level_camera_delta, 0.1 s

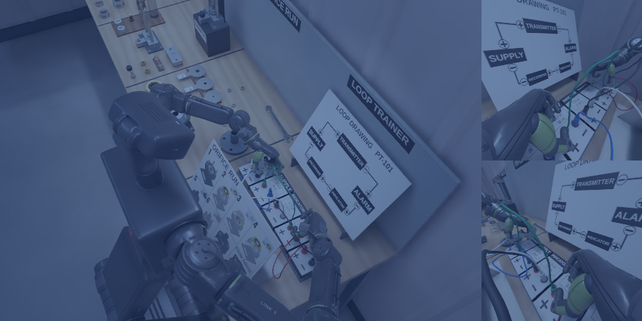R 182 1204 575, -55 74 38, 56 -2 83, 18, tips 17 23 106, 17 70 108, 6 44 74, -10 40 66, -22 39 60. L 90 1194 753, -1 73 -68, -100 2 4, 17, tips 17 -24 107, 17 -69 108, 7 -44 75, -10 -40 66, -22 -39 60. Base. Camera 1294, 0 82 57, 100 1 0

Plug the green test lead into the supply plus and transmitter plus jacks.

R526472503500500500499t500501500i500500500m500500500r500500500l500500500 L519477520500500500499t499501500i500500499m500500500r500500500l500500500 B500500500
